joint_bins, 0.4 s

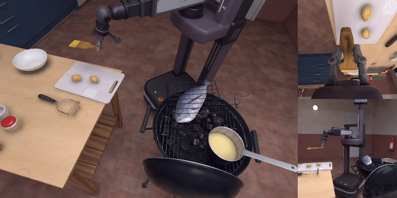R joints -2 37 58 -12 -77 -134, 668 -23 290, 22 -20 -95, 68 73 1, 20. Torso joints 666. Camera 848 751 849, -34 -48 -81, -86 51 6

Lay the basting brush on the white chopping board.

129 129 129 130 126 127 0 96
